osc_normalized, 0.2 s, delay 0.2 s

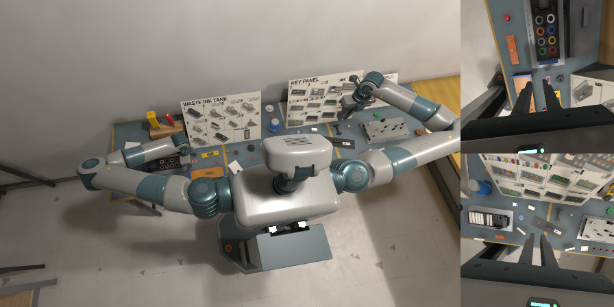R 415 -461 261, 0 0 -100, 0 -100 0, 16. L 368 332 91, 0 0 -100, 100 2 0, 28. Base. Camera -93 177 1265, 38 -5 -92, -16 -99 -1

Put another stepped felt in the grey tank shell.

[0.000, 0.000, 0.000, 0.000, 0.000, 0.000, 0.75, -0.033, 0.366, 0.002, 0.006, 0.001, 0.267, 0.56, 0.000, 0.000, 0.000]
